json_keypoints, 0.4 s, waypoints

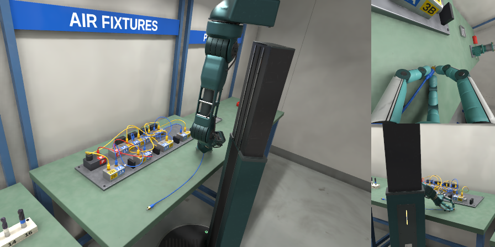R 5 -335 19, -16 -81 -56, -90 -11 42, 13, tips 0 -15 152, 13 7 152, -13 8 153. Base. Camera 277 910 730, -10 -91 -41, -99 5 12
{"arm": {"points": [23.7, -237.0, 85.8, 19.9, -332.8, 11.8, -10.1, -336.6, 25.6], "thumb": [0.0, -14.7, 152.3], "index": [12.8, 7.4, 152.2], "middle": [-13.3, 7.7, 152.6]}, "base": [0.0, 0.0, 0.000]}

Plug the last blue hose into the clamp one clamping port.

{"arm": {"points": [24.1, -236.5, 85.1, 14.2, -332.8, 13.5, -3.9, -335.0, 21.8], "thumb": [0.0, -7.9, 148.6], "index": [4.2, 2.0, 147.3], "middle": [-4.1, 2.6, 147.0]}, "base": [0.1, 0.0, 0.000]}
